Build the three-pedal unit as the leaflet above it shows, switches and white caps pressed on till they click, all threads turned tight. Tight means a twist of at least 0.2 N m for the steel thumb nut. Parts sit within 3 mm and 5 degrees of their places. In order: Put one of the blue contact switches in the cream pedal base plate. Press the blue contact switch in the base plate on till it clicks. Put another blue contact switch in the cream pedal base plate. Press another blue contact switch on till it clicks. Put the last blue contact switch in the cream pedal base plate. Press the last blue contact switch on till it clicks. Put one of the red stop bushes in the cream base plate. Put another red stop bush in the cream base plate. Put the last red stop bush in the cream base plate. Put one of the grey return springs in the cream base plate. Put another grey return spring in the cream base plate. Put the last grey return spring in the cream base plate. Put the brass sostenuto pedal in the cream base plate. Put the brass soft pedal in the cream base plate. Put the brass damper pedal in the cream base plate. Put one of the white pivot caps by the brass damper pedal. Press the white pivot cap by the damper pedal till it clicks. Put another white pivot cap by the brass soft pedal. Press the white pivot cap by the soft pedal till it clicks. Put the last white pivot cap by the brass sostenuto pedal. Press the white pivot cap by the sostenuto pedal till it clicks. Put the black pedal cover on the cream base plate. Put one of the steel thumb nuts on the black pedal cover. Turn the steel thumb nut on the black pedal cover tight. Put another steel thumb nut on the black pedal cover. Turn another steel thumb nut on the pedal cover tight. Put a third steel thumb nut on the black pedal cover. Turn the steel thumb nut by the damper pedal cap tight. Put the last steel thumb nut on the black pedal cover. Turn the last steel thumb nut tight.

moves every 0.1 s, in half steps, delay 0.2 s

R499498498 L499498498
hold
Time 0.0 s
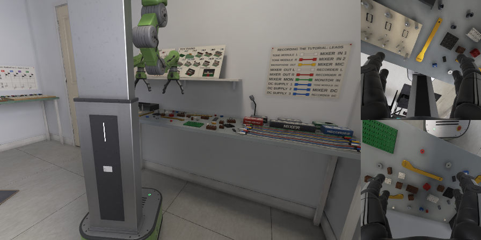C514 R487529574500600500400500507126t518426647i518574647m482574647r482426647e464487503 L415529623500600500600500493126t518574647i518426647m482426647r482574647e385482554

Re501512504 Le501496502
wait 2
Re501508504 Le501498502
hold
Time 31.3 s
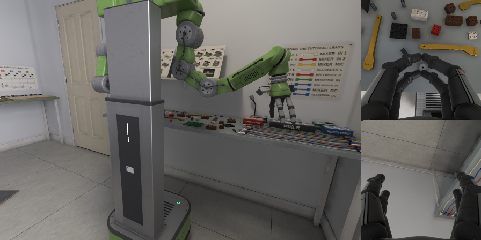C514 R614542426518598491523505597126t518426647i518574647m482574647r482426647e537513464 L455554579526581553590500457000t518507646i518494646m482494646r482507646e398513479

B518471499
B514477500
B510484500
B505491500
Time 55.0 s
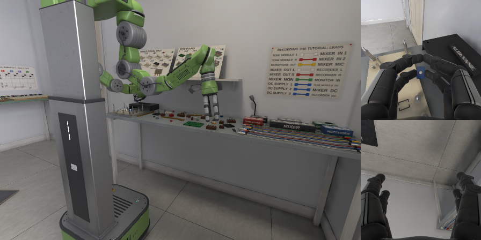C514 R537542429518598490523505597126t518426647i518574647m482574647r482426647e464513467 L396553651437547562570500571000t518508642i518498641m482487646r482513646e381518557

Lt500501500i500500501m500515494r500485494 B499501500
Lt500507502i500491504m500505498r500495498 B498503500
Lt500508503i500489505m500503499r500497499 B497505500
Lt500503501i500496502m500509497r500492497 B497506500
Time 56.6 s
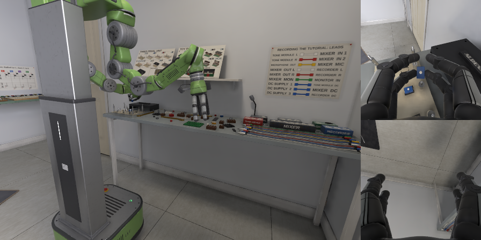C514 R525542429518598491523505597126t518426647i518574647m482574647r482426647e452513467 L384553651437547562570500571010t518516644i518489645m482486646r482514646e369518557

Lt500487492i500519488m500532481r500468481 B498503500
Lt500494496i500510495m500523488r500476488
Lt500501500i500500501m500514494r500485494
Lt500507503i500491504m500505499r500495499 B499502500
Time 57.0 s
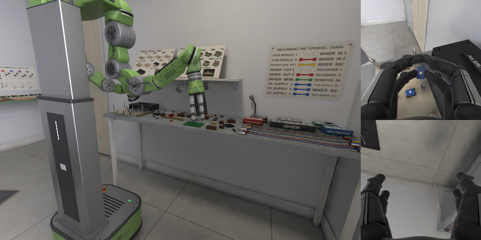C514 R523542429518598490523505597126t518426647i518574647m482574647r482426647e450513467 L382553651437547562570500571000t518508642i518498640m482488645r482513645e367518557

Lt500508503i500489504m500503499r500497499 B498504500
Lr500497499 B498506500
Lt500492497i500510495m500519492r500482492 B497508500
Lt500479490i500528484m500533482r500467482 B495510500
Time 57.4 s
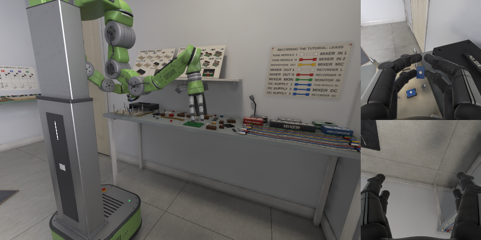C514 R522542429518598491523505597126t518426647i518574647m482574647r482426647e449513467 L381553651437547562570500571006t518514644i518492643m482486646r482514646e366518557

Lt500474486i500533478m500539475r500461475 B494511500
Lt500484491i500522486m500535478r500464478 B494512500
Lt500491495i500512493m500527485r500473485 B494513500
Lt500498499i500503499m500518492r500482492 B494514500
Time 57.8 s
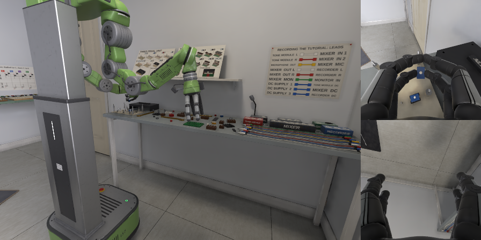C514 R518542429518598490523505597126t518426647i518574647m482574647r482426647e444513467 L376553651437547562570500571000t518508642i518499640m482487646r482513646e361518557

Lt500505502i500494503m500509497r500491497 B493515500
Lt500509503i500488505m500503499r500497499 B493515500
Lt500507502i500490504 B493515500
Lt500493497i500508496m500518492r500482492 B493515500
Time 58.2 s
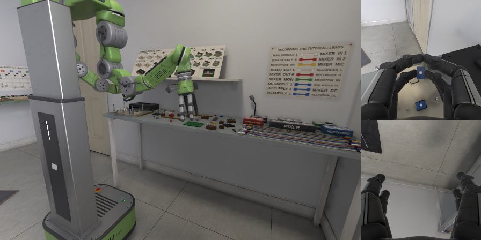C514 R511542429518598491523505597126t518426647i518574647m482574647r482426647e438513467 L370553651437547562570500571000t518510643i518497641m482487646r482514646e355518557

Lt500479490i500527484m500533481r500467481 B493515500
Lt500475486i500533477m500539474r500461474 B493514500
Lt500484491i500522486m500535478r500465478 B494513500
Lt500491495i500513493m500527485r500473485 B494511500
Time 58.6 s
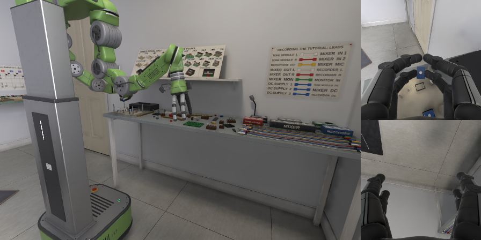C514 R504542429518598491523505597126t518426647i518574647m482574647r482426647e431513467 L363553651437547562570500571000t518509642i518497641m482487646r482513646e348518557

Lt500498499i500503499m500518492r500482492 B495510500
Lt500505502i500494503m500509497r500491497 B496509500
Lt500509503i500489505m500503499r500497499 B497507500
Lr500497499 B498504500
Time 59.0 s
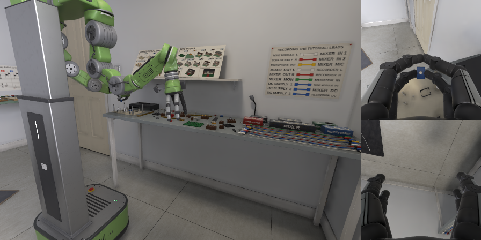C514 R498542429518598490523505597126t518426647i518574647m482574647r482426647e425513467 L357553651437547562570500571000t518509642i518498640m482487646r482513645e342518557

Lt500494497i500508496m500518492r500482492 B499502500
Lt500479490i500527483m500533481r500467481
Lt500475486i500533477m500539474r500461474
Lt500483491i500523485m500537477r500463477
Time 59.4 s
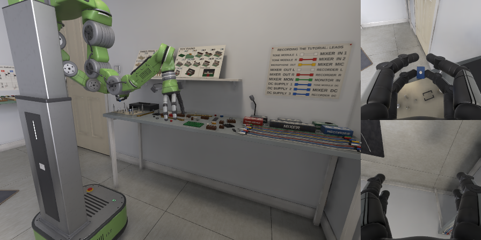C514 R496542429518598490523505597126t518426647i518574647m482574647r482426647e423513467 L355553651437547562570500571009t518515644i518490644m482486646r482514646e340518557

Lt500490495i500514492m500529484r500471484
Lt500497499i500505498m500520491r500480491
Lt500504501i500496502m500511496r500489496
Lt500509503i500488505m500503499r500497499
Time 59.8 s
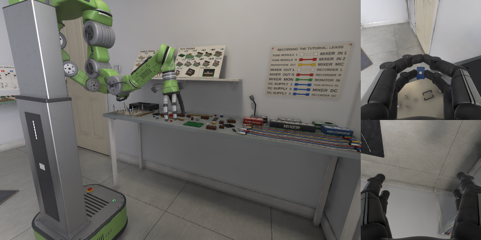C514 R496542429518598491523505597126t518426647i518574647m482574647r482426647e423513467 L355553651437547562570500571000t518508641i518498640m482487645r482513645e340518557

Lr500497499
Lt500497499i500504498m500515494r500485494
Lt500482492i500524486m500530484r500470484
Lt500474486i500534477m500539474r500461475
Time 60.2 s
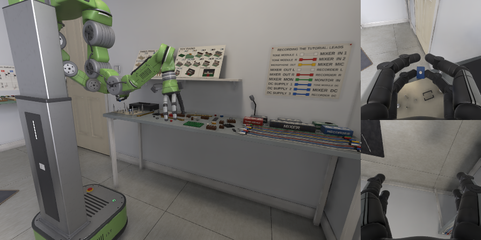C514 R496542429518598491523505597126t518426647i518574647m482574647r482426647e423513467 L355553651437547562570500571011t518516644i518489644m482486646r482514646e340518557

Lt500481490i500525483
L502500496499504498500t500488493i500517490m500532481r500468481
L508502494499510498500t500495497i500508496m500524488r500476488
L518506490498520497500t500501500i500500501m500515494r500485494
